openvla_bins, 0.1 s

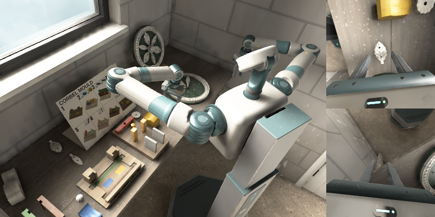R 518 -236 1734, -7 70 71, -96 14 -23, 41. L 48 -12 1517, -7 70 71, -87 -39 30, 73. Base. Camera 1116, 7 -70 -71

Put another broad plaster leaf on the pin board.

128 128 128 128 128 128 82 128 134 133 128 127 127 146 128 128 128
